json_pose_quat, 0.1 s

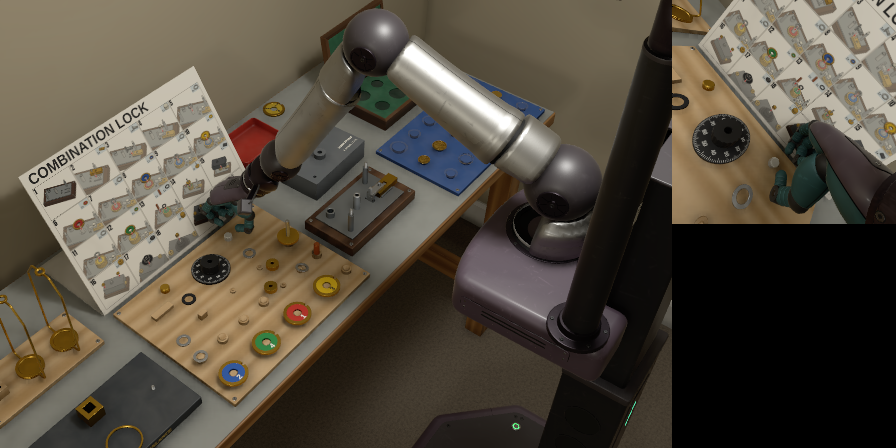R 650 130 23, 0 0 -100, 97 26 0, 14, tips 17 26 106, 17 67 108, 6 44 74, -10 40 66, -21 39 59. Base. Camera -231 985 1272, 41 -57 -71, -81 -59 0
{"arm": {"position": [0.650, 0.130, 0.023], "rotation": [0.000, 0.608, 0.794, -0.001], "gripper": 0.014, "thumb": [0.017, 0.026, 0.106], "index": [0.017, 0.067, 0.108], "middle": [0.006, 0.044, 0.074], "ring": [-0.010, 0.040, 0.066], "little": [-0.021, 0.039, 0.059]}, "base": [0.000, 0.000, 0.000]}

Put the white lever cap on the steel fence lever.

{"arm": {"position": [0.651, 0.135, 0.005], "rotation": [0.001, 0.608, 0.794, 0.000], "ring": [-0.010, 0.040, 0.065]}}
